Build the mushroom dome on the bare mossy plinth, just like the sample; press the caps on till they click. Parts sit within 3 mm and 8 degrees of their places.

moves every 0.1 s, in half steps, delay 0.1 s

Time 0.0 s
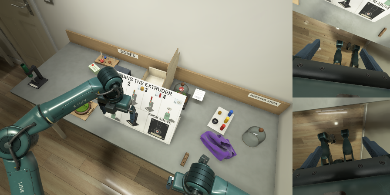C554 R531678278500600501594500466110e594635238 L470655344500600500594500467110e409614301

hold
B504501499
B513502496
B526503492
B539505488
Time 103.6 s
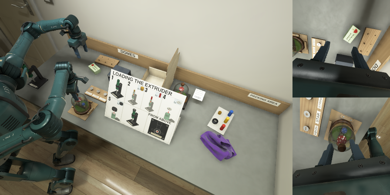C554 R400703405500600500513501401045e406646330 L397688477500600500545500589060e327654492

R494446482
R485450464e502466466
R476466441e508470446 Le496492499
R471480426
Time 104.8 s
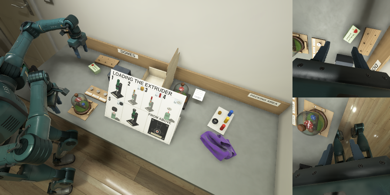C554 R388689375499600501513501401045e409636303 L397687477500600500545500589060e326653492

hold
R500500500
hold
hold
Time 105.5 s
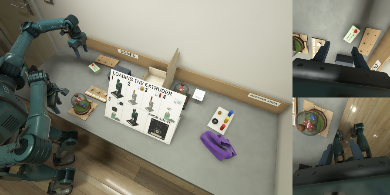C554 R388689375499600501513501401045e409636303 L397688477500600500545500589060e326653492

done
